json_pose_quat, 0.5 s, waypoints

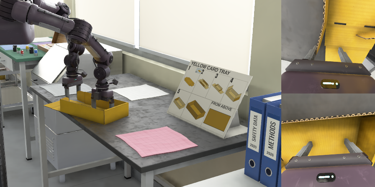R 455 -33 815, 0 0 -100, 68 -73 0, 110. L 307 218 824, 0 -1 -100, -73 -68 0, 70. Base. Camera 342 -2146 1523, 14 95 -28, 99 -14 0
{"right": {"position": [0.455, -0.033, 0.815], "rotation": [0.001, 0.931, 0.364, -0.003], "gripper": 0.110}, "left": {"position": [0.307, 0.218, 0.824], "rotation": [0.002, 0.917, -0.398, 0.001], "gripper": 0.070}, "base": [0.000, 0.000, 0.000]}

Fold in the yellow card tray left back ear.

{"right": {"position": [0.455, -0.034, 0.805], "rotation": [-0.002, 0.931, 0.364, -0.004]}, "left": {"position": [0.285, 0.190, 0.821]}}
